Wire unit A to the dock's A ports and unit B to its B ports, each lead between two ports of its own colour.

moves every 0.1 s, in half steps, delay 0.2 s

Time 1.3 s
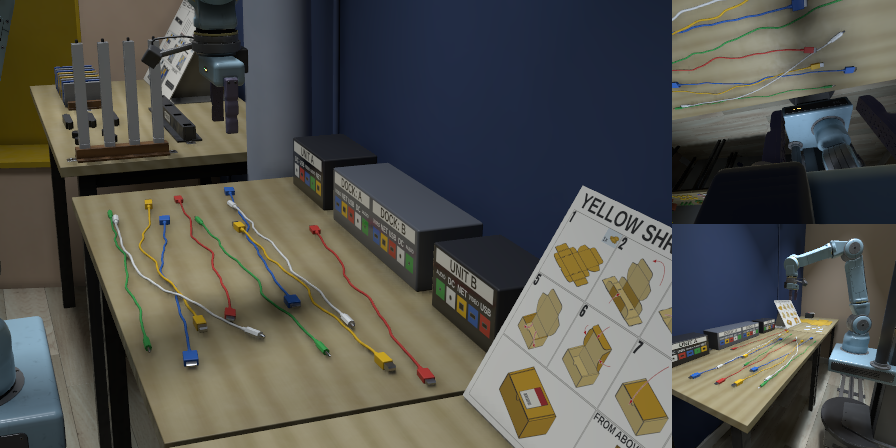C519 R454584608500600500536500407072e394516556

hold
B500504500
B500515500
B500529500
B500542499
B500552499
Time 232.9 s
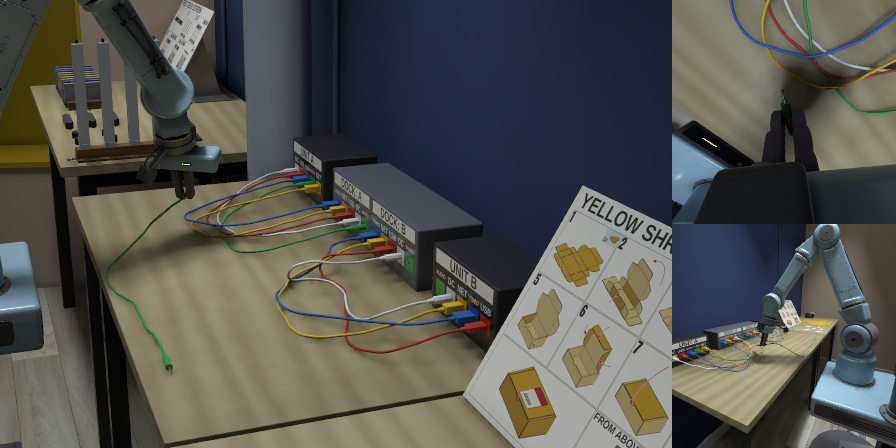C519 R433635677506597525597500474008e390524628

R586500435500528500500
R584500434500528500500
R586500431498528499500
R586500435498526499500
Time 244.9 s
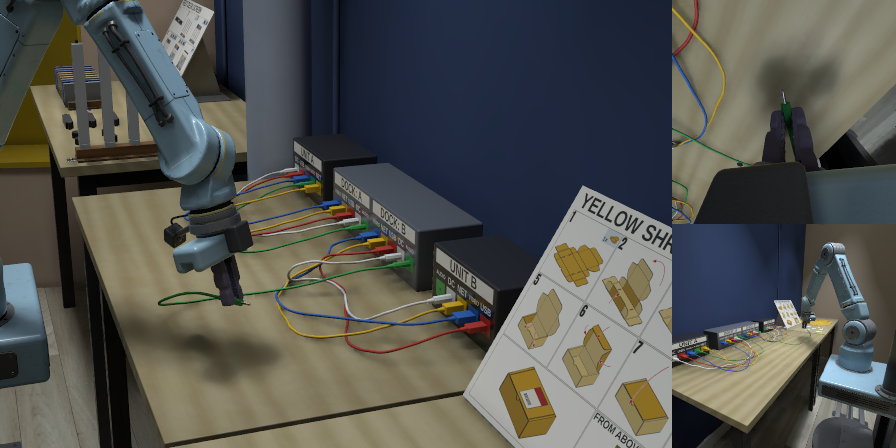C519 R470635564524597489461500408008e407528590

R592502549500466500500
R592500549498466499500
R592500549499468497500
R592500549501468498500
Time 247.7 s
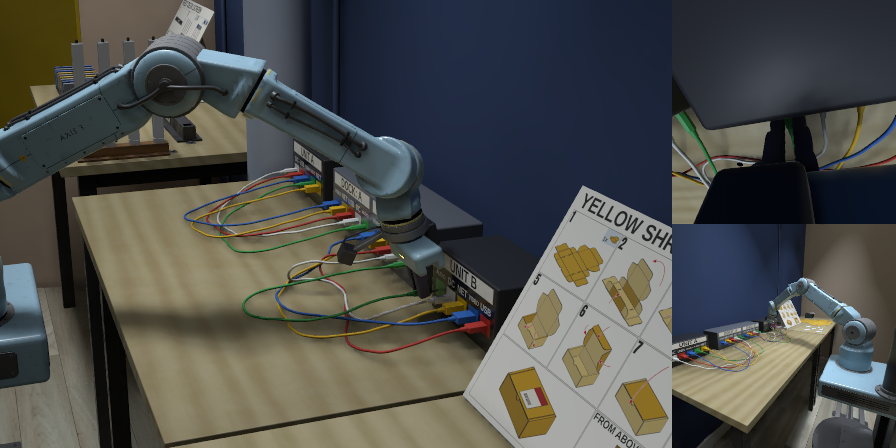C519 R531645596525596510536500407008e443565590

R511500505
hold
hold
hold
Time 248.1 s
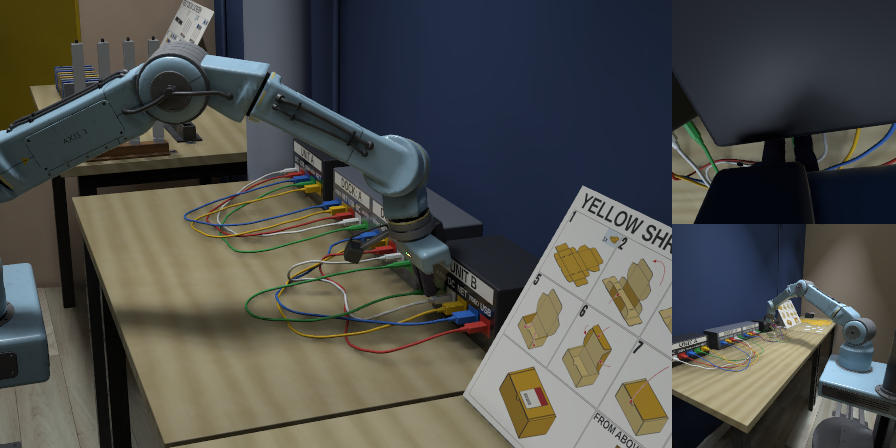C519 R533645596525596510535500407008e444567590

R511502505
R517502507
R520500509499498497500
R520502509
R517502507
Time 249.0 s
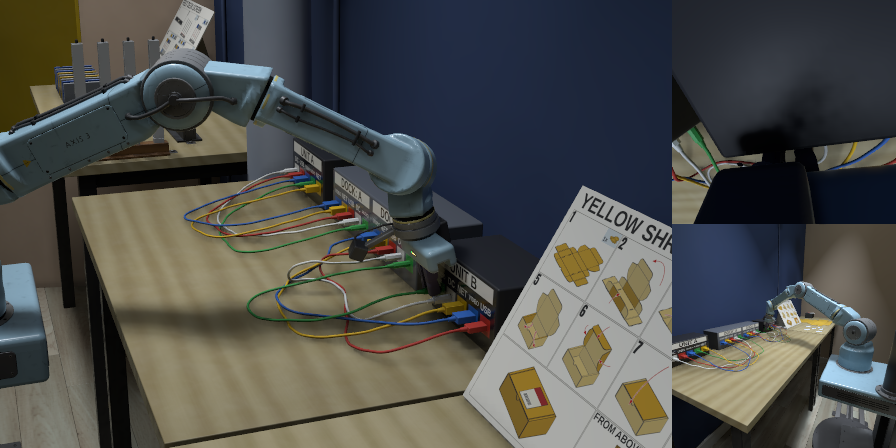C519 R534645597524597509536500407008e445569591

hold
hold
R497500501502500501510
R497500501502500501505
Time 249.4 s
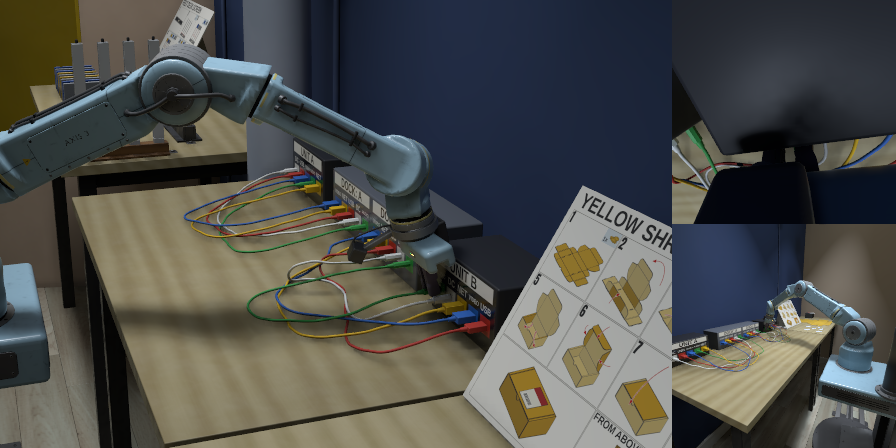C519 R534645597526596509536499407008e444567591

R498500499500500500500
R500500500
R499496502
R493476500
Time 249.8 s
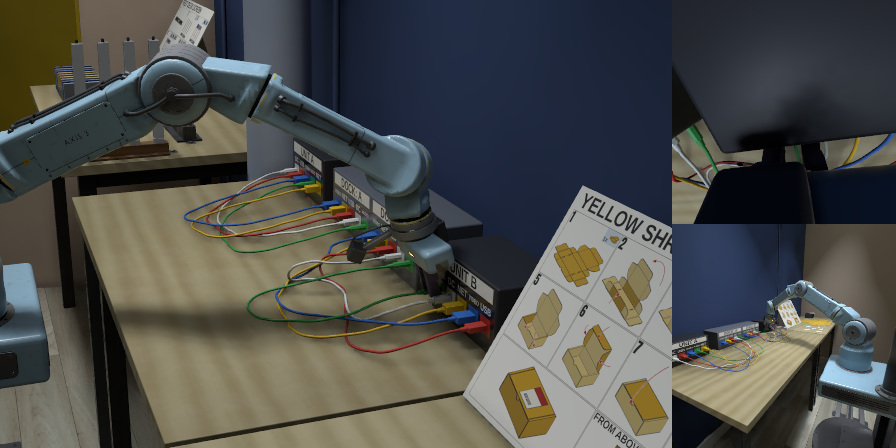C519 R534645597526596510536500407014e444567591

R484452499500500500507
R461432493
R439426490500500500512
R417432487
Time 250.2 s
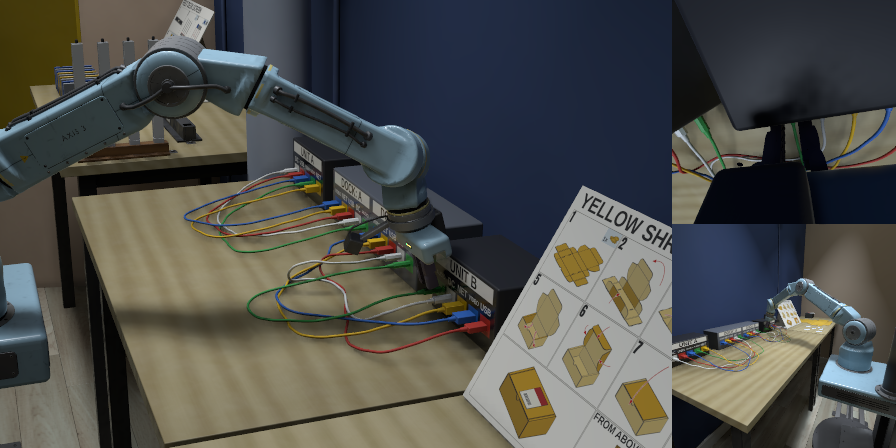C519 R531639597526596510536500407016e440559590

R407446487500500500506
R403450486
R401450488502500501505
R400452490
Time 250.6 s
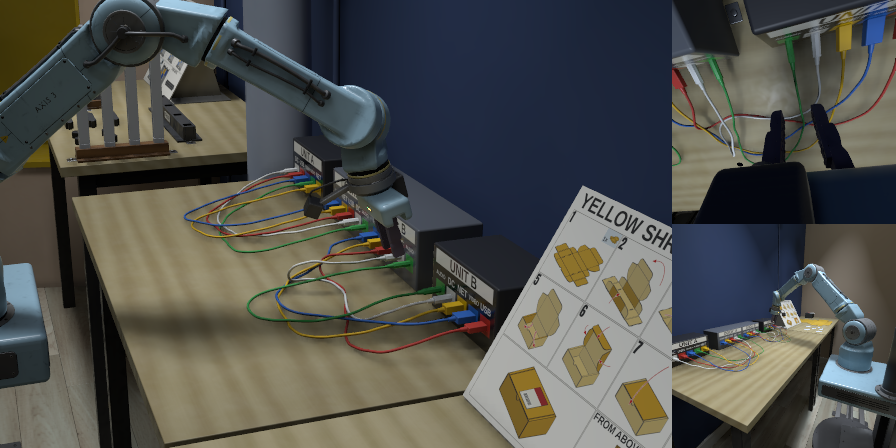C519 R510623593526596510536499407032e423540589

R406454489499500502503
R422460490
R440470492
R466486496
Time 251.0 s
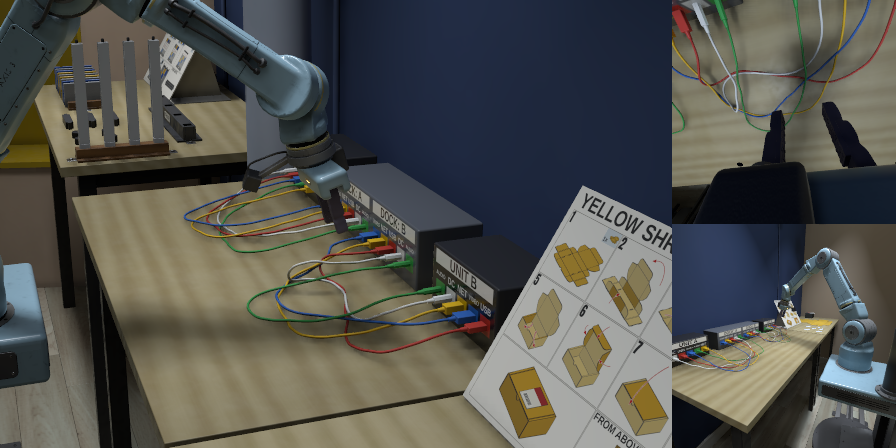C519 R492614591526596509536499407040e405527588

hold
hold
hold
R500498500
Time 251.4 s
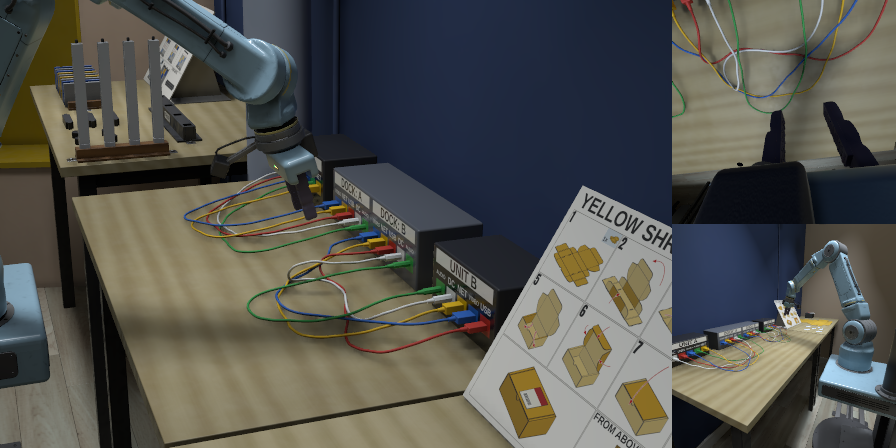C519 R486612590526596509536500407040e401525588

hold
hold
hold
hold
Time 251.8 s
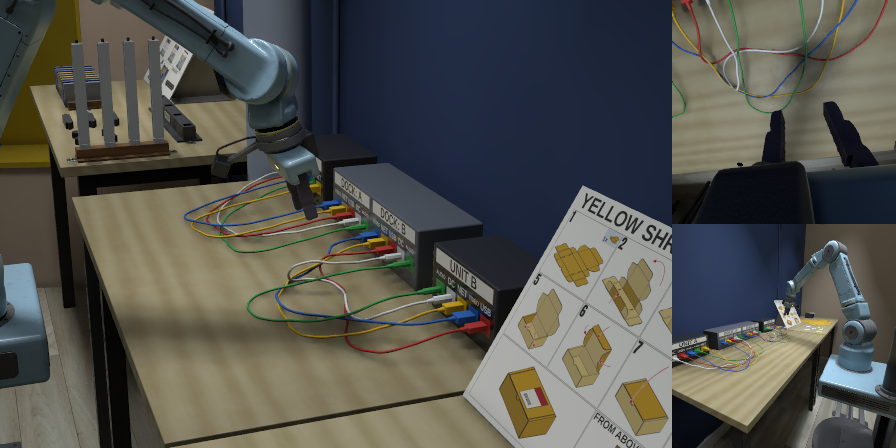C519 R486612590526596509536500407040e401525588

hold
hold
hold
hold
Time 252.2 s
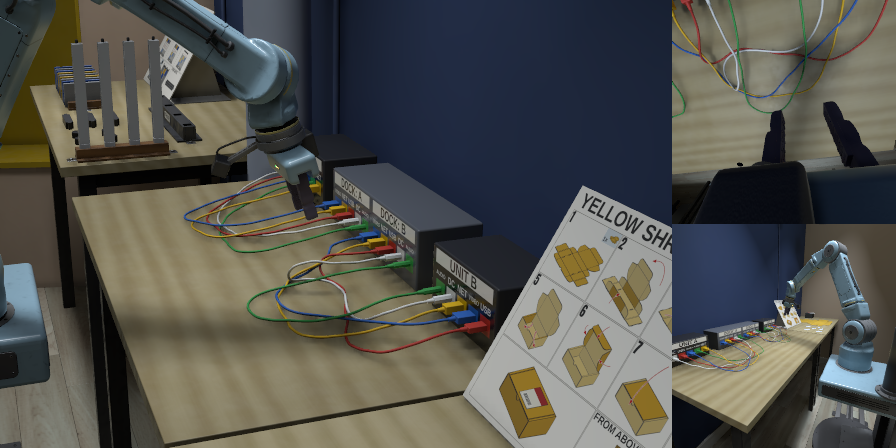C519 R486612590526596509536500407040e401525588

done
